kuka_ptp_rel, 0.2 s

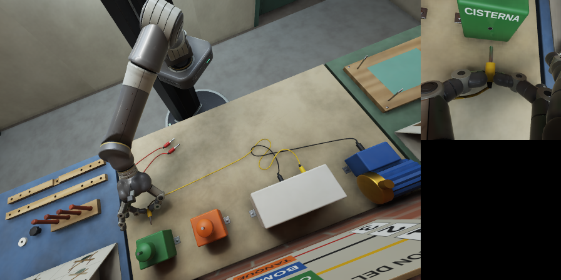R joints 35 41 -49 97 72 46 -14, 364 -672 49, 42 -49 -76, -64 -76 14, 8, tips 0 -18 158, 30 93 177, 0 14 161, -30 93 177. Torso joints 614. Base. Camera 687 -518 761, -33 26 -91, 85 50 -16

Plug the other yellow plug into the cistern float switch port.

PTP_REL {A1 0.07, A2 0.23, A3 0.04, A4 -0.32, A5 -0.05, A6 0.07, A7 0.20}
GRIP(0.0)
SET_thumb({thumb_x 0.0, thumb_y 1.0, thumb_z -0.1})
SET_index({index_x 0.0, index_y 0.9, index_z 0.4})
SET_middle({middle_x 0.0, middle_y -1.9, middle_z -0.9})
SET_ring({ring_x 0.0, ring_y 0.9, ring_z 0.4})
